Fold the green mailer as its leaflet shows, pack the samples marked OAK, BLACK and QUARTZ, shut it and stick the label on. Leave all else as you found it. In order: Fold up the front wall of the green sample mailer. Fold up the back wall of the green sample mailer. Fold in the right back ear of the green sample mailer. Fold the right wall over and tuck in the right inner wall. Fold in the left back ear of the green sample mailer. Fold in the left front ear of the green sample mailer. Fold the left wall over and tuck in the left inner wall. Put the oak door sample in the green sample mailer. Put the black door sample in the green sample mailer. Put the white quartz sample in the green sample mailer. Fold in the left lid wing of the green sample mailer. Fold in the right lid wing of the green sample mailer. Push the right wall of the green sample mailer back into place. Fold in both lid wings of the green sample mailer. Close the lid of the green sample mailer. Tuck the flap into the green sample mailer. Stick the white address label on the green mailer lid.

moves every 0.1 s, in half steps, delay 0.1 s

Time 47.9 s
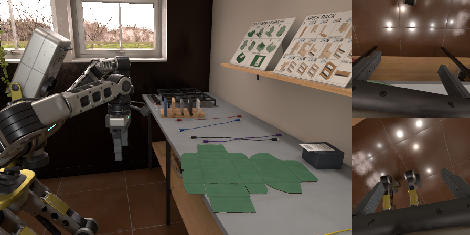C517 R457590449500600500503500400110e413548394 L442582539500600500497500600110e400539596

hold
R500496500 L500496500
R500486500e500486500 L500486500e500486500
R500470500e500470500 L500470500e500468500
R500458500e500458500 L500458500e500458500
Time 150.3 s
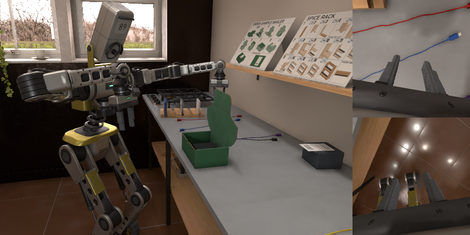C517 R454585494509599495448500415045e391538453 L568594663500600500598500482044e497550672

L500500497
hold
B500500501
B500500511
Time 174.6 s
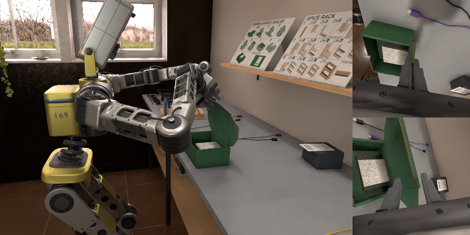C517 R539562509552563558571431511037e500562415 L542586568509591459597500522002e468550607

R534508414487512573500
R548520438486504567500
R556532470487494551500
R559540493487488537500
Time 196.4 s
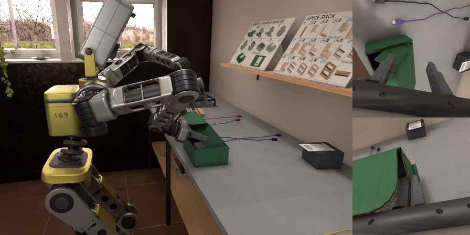C517 R533599506592536517517503401002e506535445 L532581558541591496588459477061e456519608

L555532456543594513500e570528431
L554532457541594511504e566530424
L552536459537582510500
L548542460530566506500
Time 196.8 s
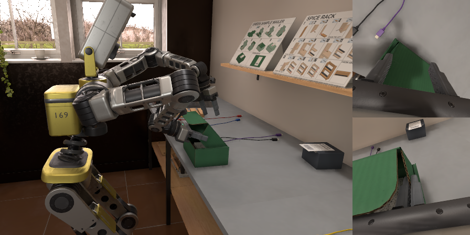C517 R533599506592536517517503401002e506535445 L544587548530596501551485415070e471524592

L541556462520542502500
L534568466510518498500
L523568475e522538465
L515560484500500497500e512528478
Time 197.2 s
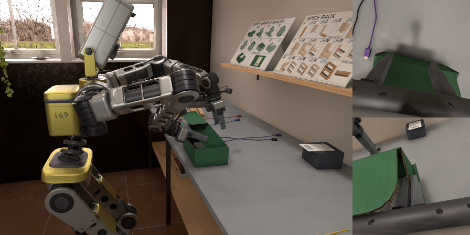C517 R533599506592536517517503401002e506535445 L553599540527596506520501402070e481534579

L505552491500500494500
L500546497
L499528499
L500510500
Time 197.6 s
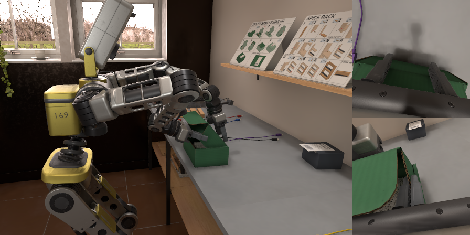C517 R533599506592536517517503401002e506535445 L554611537530595507520500402070e483540576

hold
hold
R500506497500500506524
hold
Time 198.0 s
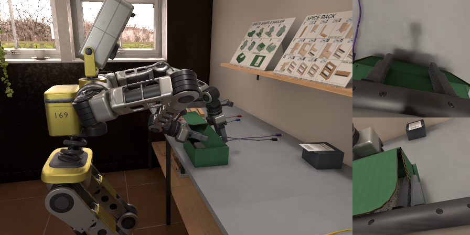C517 R533599506592535517517503401002e506535445 L554612537529595506520500402070e483540576

R500502497499500504500
R501500499
hold
hold
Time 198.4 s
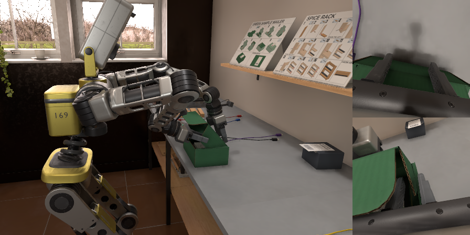C517 R532600505591537517517503401026e506535444 L554612537529595506520500402070e483540576

hold
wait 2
R474488492
R454476482500500506493
R464472466503496520500e478464436
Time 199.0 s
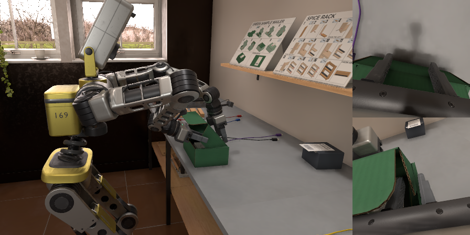C517 R530599505591537517517503401026e506535444 L554612537529595506520500402070e483540576

R482470452505494535490e457448385
R483458454504492545500e435444370
R474444470503492547490e424444388 L500502500500500497500
R459432497500494541500 L500502500500500494500
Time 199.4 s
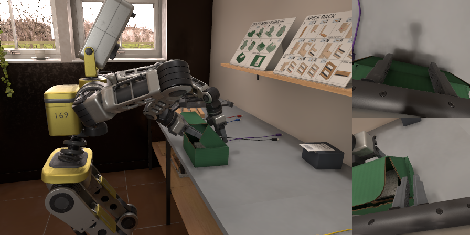C517 R524591496580557521519510402009e497525423 L554612537529595506520500402070e483540576

R448430526497496535500 L501500501503500491500
R458452562495496526500 L501500501501500490500
R473480593496498516500e520456598 L501500501502500489500
R484508608497500509500e529470624 L501500501502500489500
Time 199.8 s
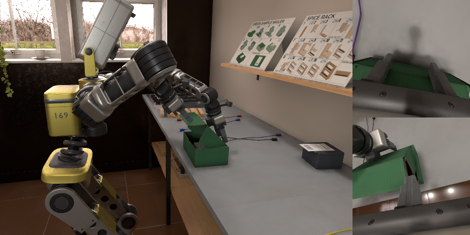C517 R515577501562575524520514403000e489514420 L555612537534594507520500402070e482539577

R489520602499500504500e528490619 L501500501503500491500
R493518562
R499508521 L500502500500502497500
hold
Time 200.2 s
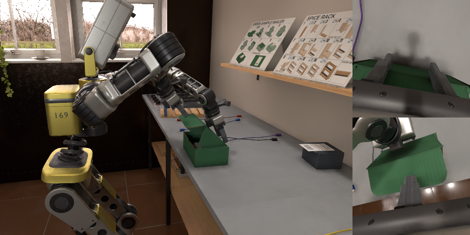C517 R512580521558578522519513403000e494510443 L555612537539592508520500402070e482538577

R501500499
R501504499
R503520500
R506536500
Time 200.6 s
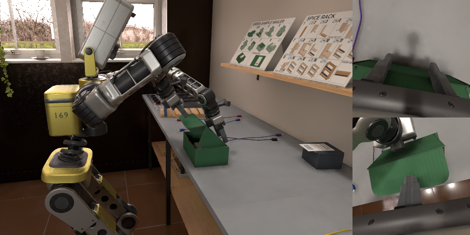C517 R512580521558578523519514403000e494510443 L555612537539592508520500402070e482538578

R507544501501500493500
R510544501502502486500
R514542502504504479500
R521538504505504474500e511518544 L500502500501500499500
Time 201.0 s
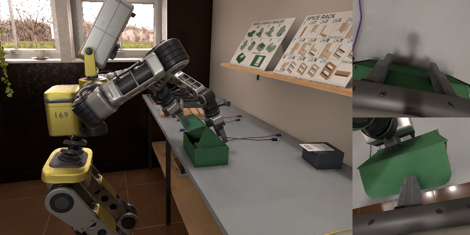C517 R514589521562575523520514403000e497514447 L555612537539592508520500402070e482538578

R526536505506504473500 L501500501501500496500
R530532506505504472500 L501500501503500491500
R526532505505504472500 L503498500504500481500
R519534504506504473500e520552543 L503498500505500474500
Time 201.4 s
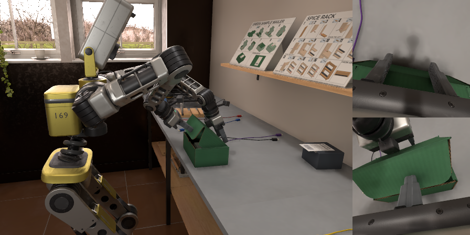C517 R519596522577559524520514403000e500520457 L555612537542590509520500402070e482537578

R507538501505502483500e523564525 L503498500506500467500e493486507
R496538499e521562506 L501498501507500463500
R496524499e513538501 L500498500505500474500e497500506
R501508499 L501500499
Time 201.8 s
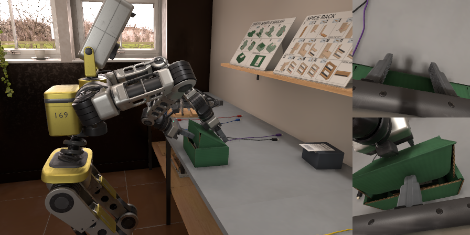C517 R520604523584548524520514403000e505532463 L555611538561578513520500402070e480534579

hold
hold
R494494475495496506500e506504459
R487488447488492513510e505492419
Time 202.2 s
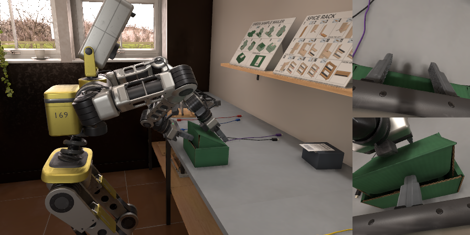C517 R519605522584548525520514403000e505534463 L556610538564576513520500402070e480535580

R499488422478484523507e491460379
R513490408471474531503 L500500500501500496500
R521488405464466527500e451460336 L501498501504500481500
R530486410459462514507e446492350 L501498501507500466500e503514503
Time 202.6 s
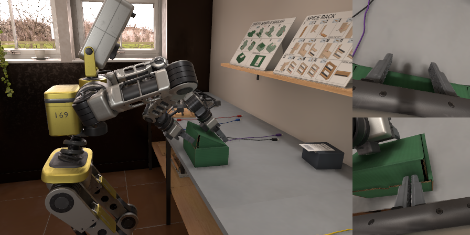C517 R519603507573564525530504405011e503527438 L556610537564576513520500402070e480534580

R536484415458460507500e445516372 L501496501509500459500
R538484415456458503506e443524389 L501494501509500459500e507532504
R540484414456456503500e445530407 L501494499509500459500e504546507
R537486420458458501500e451534427 L500494500507500460500e507554510
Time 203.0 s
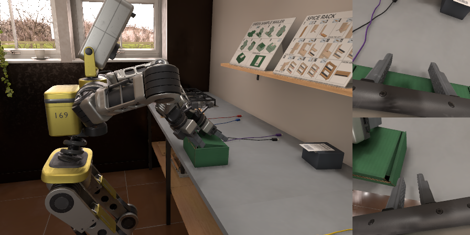C517 R526600488560577523557479421024e491529409 L556609538582555517520501402070e481538580

R523490450472474501500e473522461 L500494500503500473500
L500498500
R501500499
L500504500501500499500
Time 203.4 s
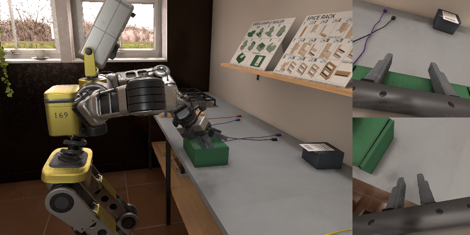C517 R531598476555582519572466439024e484533399 L556608538590539518520500402070e482545582

hold
hold
R543500458490496488500e484530474 L495470511498500514495
R581500414481492477500e465550453 L485440525495498531485
R593500395479490472500e457550452 L476436538492498550500e461442562
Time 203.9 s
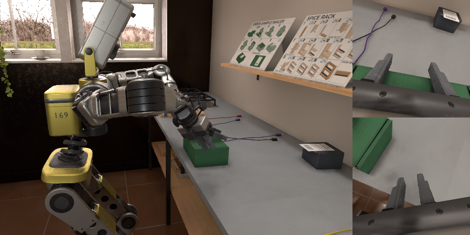C517 R535598473558580516571461441024e483536397 L555606538588544518520500402066e481542583

R594496397478490471500e462544462 L466456548486498567490e459488579
R596496398477492472500 L462464555484498575500e467512568
R596498398477492472500 L458466554483500580490e480504536
R596498398478490471500e483526486 L453462550483500580500
